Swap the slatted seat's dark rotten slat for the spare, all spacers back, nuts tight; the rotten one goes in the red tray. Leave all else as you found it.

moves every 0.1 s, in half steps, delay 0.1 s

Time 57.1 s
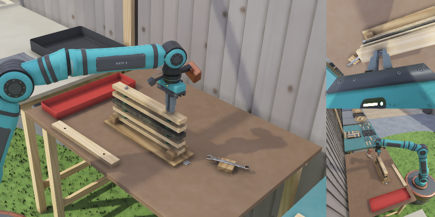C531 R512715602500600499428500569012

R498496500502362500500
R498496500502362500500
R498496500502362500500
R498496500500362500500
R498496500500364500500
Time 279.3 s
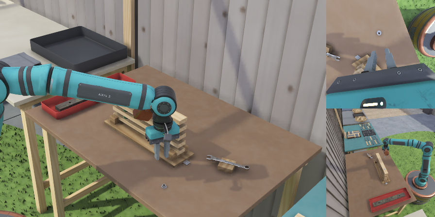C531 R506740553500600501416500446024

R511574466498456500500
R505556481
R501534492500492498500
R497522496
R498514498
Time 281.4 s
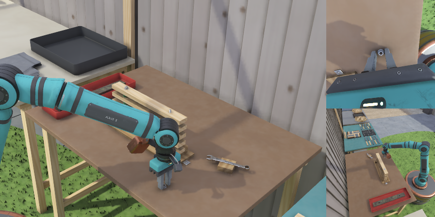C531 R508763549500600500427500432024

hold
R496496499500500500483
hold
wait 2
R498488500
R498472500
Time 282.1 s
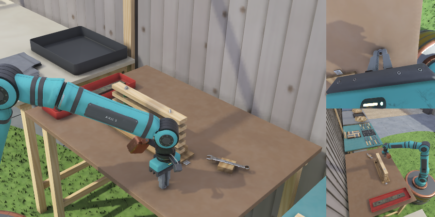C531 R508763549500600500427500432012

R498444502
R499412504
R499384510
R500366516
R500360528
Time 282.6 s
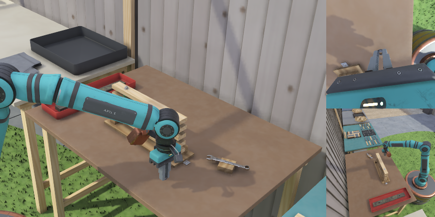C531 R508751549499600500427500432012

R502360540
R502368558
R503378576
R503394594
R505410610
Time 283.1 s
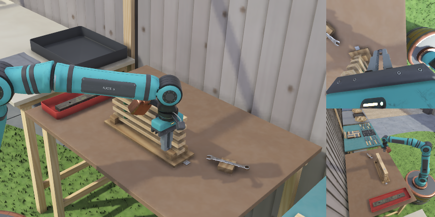C531 R509724559500600500427499432012

R505432624
R507452634
R507472636
R506484630
R505492610
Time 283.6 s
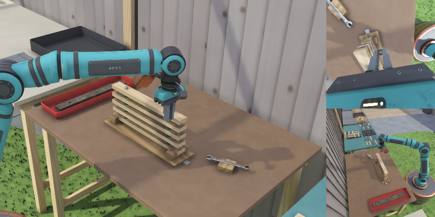C531 R511711584499600499427499432012

R501498583
R500498555
R499498535
R499498520
R498500514
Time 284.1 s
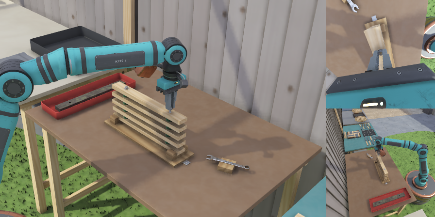C531 R512710601500600500427499432012

R497500508
hold
R498498500
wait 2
R498504498
R498512498500498498500
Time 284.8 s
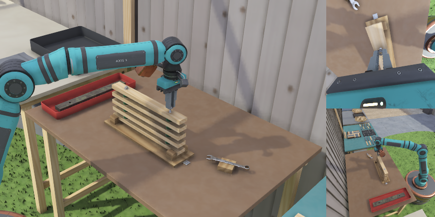C531 R512711603500600500427500432012

R498516498
R496516501
R496510501
R496506501
R498502498
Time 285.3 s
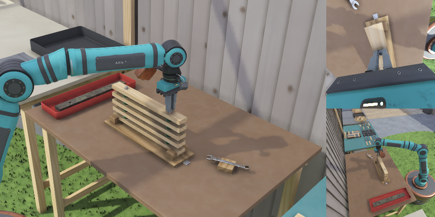C531 R512714603500600500427500431012

hold
hold
R498500500500546500500
R498500500500592500500
R498500500500630500500
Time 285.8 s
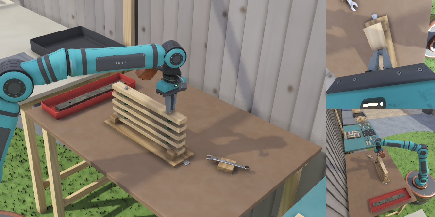C531 R512714603500600500420500440012

R498500498500642500500
R498500498500644500500
R498500498500646500500
R496500499500646498500
R496500499500646498500
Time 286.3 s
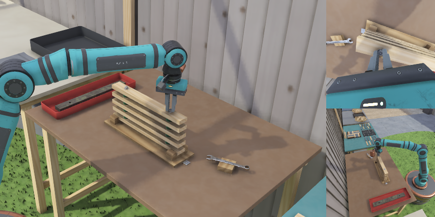C531 R512714603499600500406499535012

R496500499500644498500
R496500499500644500500
R496500501498644500500
R496500501498646500500
R496500501498646500500
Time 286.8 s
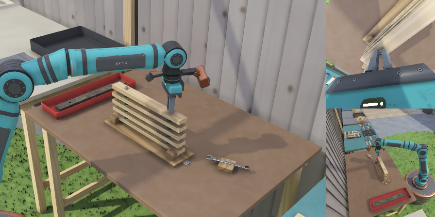C531 R512714602500600500492500600012

R496500501500646500500
R496500501500646500500
R496500501500646500500
R496500501500644502500
R496500501500644502500
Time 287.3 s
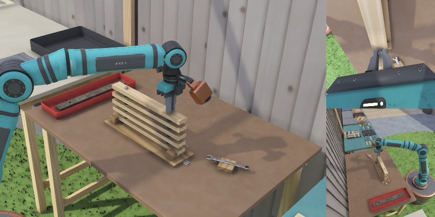C531 R512714602500600500576499565012

R496500501500644502500
R496500501500646500500
R496500501500646502500
R496500501500640502500
R496500503500610502500
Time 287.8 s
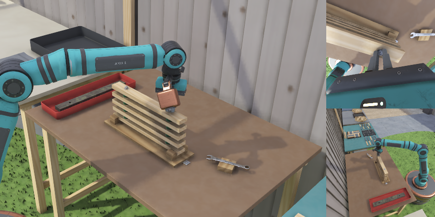C531 R512714602501600500595499469012

R498500502500576502510
R498500502500540502509
hold
R496496499
R495496497500494500500
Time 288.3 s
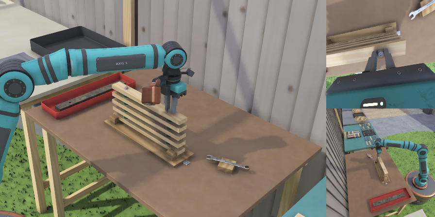C531 R512715603500600500573500431021

R496496499500456500500
R498496498500414500500
R498496500500380500500
R498496500502368500500
R496496501502364498500
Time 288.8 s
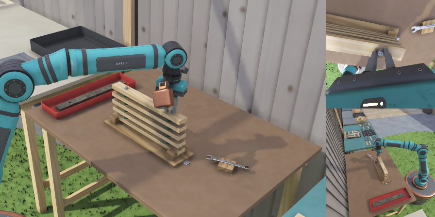C531 R512715603499600500596501472021

R496496499502362498500
R496496499500362498500
R498496498500362498500
R498498500500362500500
R498496498502362500500
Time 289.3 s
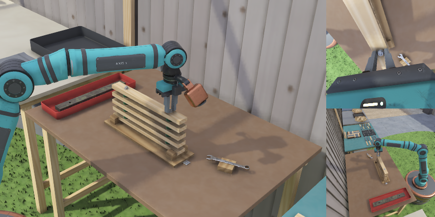C531 R512715603500600500569500572021

R498496498502362500500
R498496498502364500500
R498496498502364498500
R496498501500364498500
R496496499500362500500
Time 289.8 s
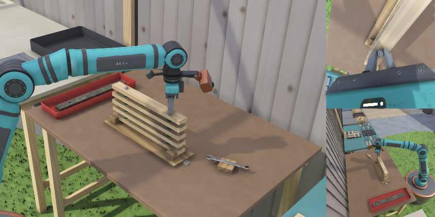C531 R512715602500600500478500598021

R496496501500362500500
R498496498502362500500
R498496498502362500500
R498496498502362500500
R498496500500362500500
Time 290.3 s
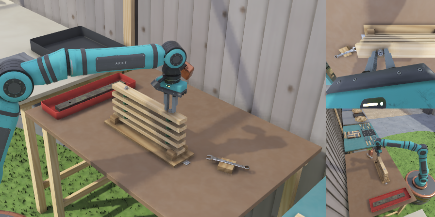C531 R512715602500600500410500544021

R498498500500364500500
R498498498500364500500
R498496498500364502500
R498496498500362502500
R498496500500362500500
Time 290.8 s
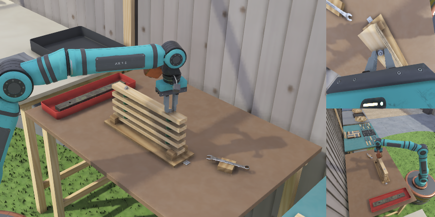C531 R512714602500600500413500450021

R498498500500368500500
R496496501500396500500
R498496498500430500500
R498496498500462500500
hold
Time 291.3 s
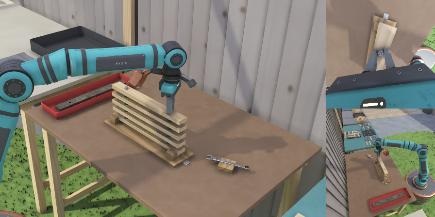C531 R512714602500600500473500404021

hold
R496498501498500500486
hold
hold
hold
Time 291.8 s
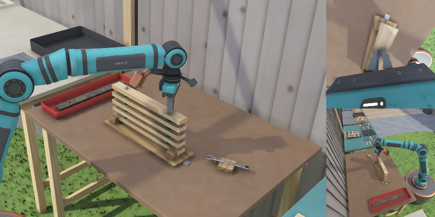C531 R512714602500600500477500403012

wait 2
R498498500500544500500
R498498500500588500500
R498498500500624500500
R498498500500634498500
R498498500502636498500
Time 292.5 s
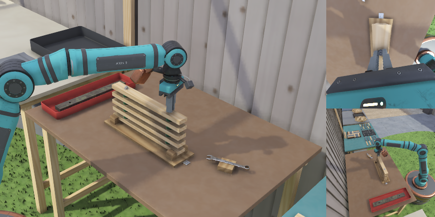C531 R512714602500600499442499418012

R498498500502636498500
R498498500502638498500
R498498500500638498500
R498498500500638498500
R498498500500638498500
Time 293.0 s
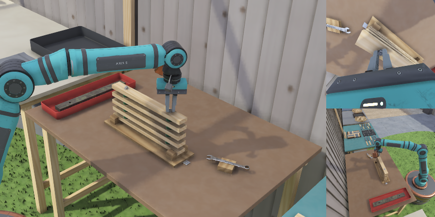C531 R512715602499600499401499513012

R498498500500638498500
R498498500500638498500
R498498500500636498500
R498498500500636498500
R498498500500636498500
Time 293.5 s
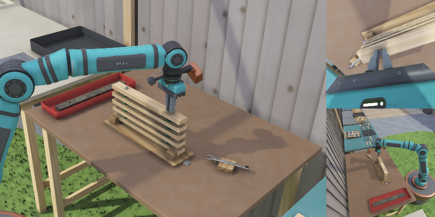C531 R512715602499600500447499585012

R498498500498638498500
R498498500498638498500
R498498500498638498500
R498498500500638500500
R498498500500638500500
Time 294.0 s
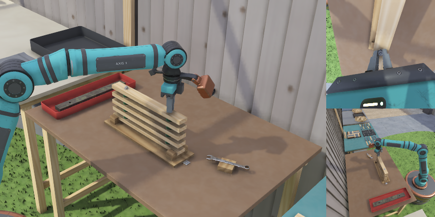C531 R512715602500600500542500591012

R498498500500638500500
R498498498498636500500
R498498498498636500500
R498498498498638500500
R498498498500638500500
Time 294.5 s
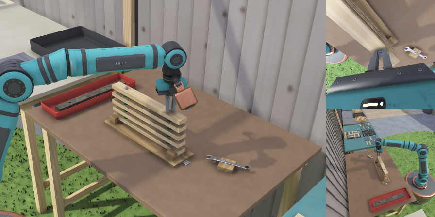C531 R512715603500600500600500506012

R498498498500632500500
R498498498500604500500
R498496498500570500510
R498496498500538500509
hold
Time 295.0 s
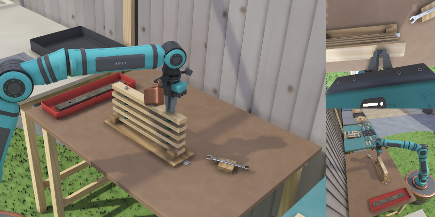C531 R512715602501600500577500437013

hold
R496498501500492500500
R496498501500456500500
R496498501500412500500
R498496500500380500500
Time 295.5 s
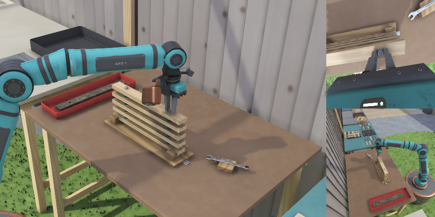C531 R512715602500600500577500436021

R498496500500366500500
R498496498500364500500
R496496499500362500500
R496496499500362500500
R496496501500362500500
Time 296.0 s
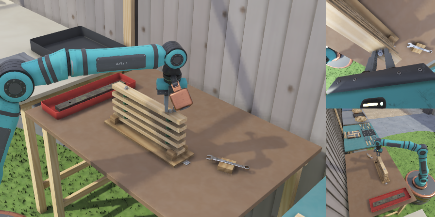C531 R512715602499600500598500521021

R498498500502364498500
R498498498502364498500
R498496498502362500500
R496496499500362500500
R498496500500362500500
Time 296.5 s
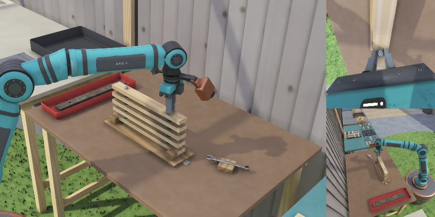C531 R512715602500600500536500593021

R498498500502362500500
R498496498502362500500
R498498498502364500500
R496496499502364500500
R496496499502364500500
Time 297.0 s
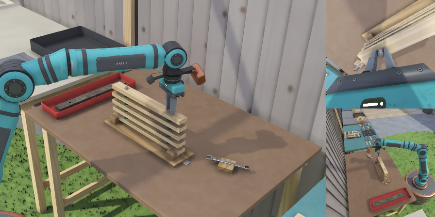C531 R512715602500600500442500581021

R498496498500362500500
R498496498500362500500
R498498500500362500500
R498498500500362500500
R498498500500362500500
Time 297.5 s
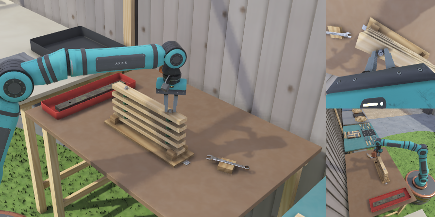C531 R512715602500600500401500487021

R498496498500362500500
R496496499500364502500
R496496499500368502500
R498498500500396500500
R498498500500430500500
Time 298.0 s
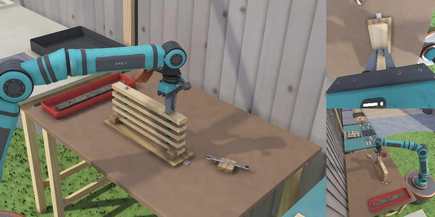C531 R512715602500600500447500415021

R498496500500464500500
hold
hold
R496498499500500500486
hold
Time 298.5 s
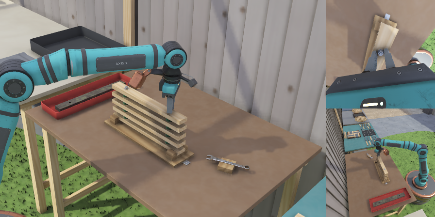C531 R512715602500600500477500403021

hold
hold
R498496500
hold
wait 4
R498496500498544500500
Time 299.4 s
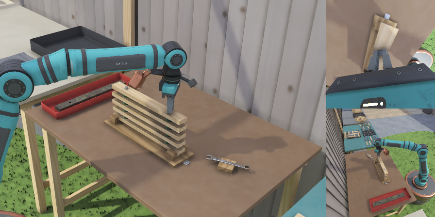C531 R512715602500600500477500403012

R498496500498588500500
R498496500500622500500
R498496500500634498500
R498496500500636498500
R498496500500638498500
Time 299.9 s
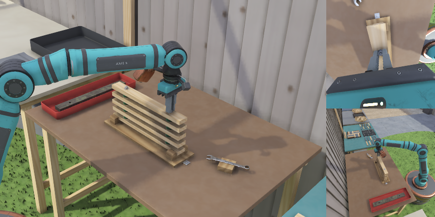C531 R512715602499600499428499431012

R498496500500638498500
R498496500502638498500
R498496500500638498500
R498496500500636498500
R498496500500638498500
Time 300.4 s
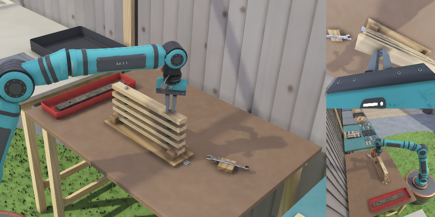C531 R512715602499600500403499522012

R498496500500638498500
R498496500500638498500
R498496500500636498500
R498496500500636498500
R498496500498638498500
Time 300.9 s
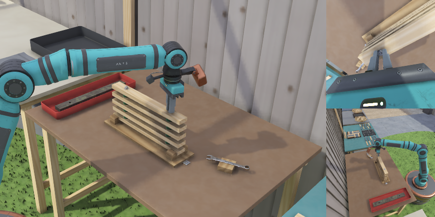C531 R512715602499600500465499594012

R498496500498638498500
R498496500498638500500
R498496500500636500500
R498496500500638500500
R498496500500638500500
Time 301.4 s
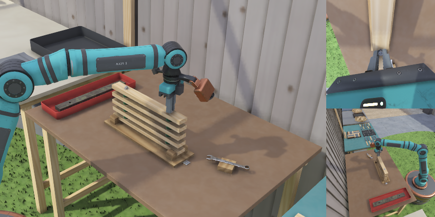C531 R512715602500600500566500575012

R498496500498638500500
R498496500498636500500
R498496500498636500500
R498496500500638500500
R498496500500632500500
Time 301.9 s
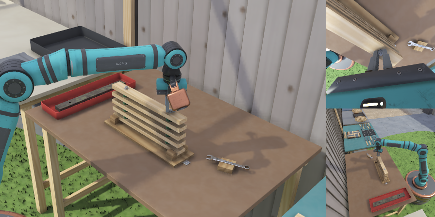C531 R512715602500600500600500496012

R498496500500604500500
R498496500500570500510
R498496500500538500509
hold
hold
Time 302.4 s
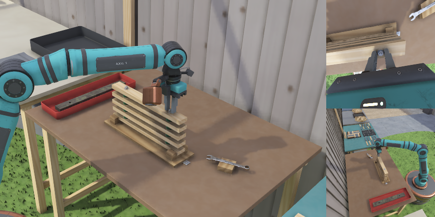C531 R512715603500600500574500433021

R496496499500492500500
R496498499500456500500
R498498498500412500500
R498498498500380500500
R498496500502366500500
